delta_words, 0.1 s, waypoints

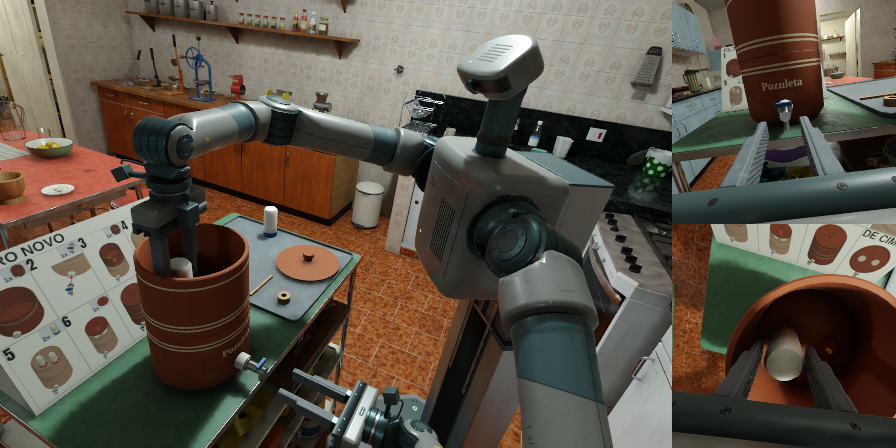R -253 440 572, -1 100 0, 33 0 94, 57. L -24 643 511, -91 -1 42, 42 0 91, 44. Base. Camera 1543, 5 46 89, 99 -10 0

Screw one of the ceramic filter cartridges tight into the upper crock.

R near 1 tipaway 0 close 50 L away 1 tipaway 0 B500500500
